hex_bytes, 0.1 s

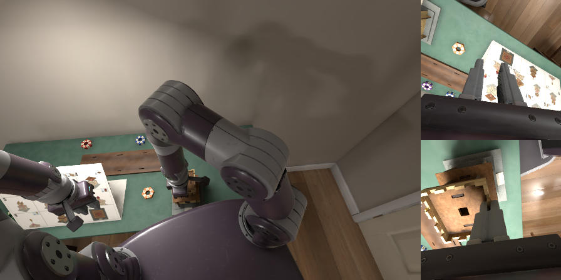R -102 763 251, 1 100 0, 10 0 -100, 3. L -364 631 159, -1 100 1, -90 0 -43, 24. Base. Camera 1752, 0 84 54, 100 0 0

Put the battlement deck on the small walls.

8007F780B800800800CDD800800800800800800BD5800800800
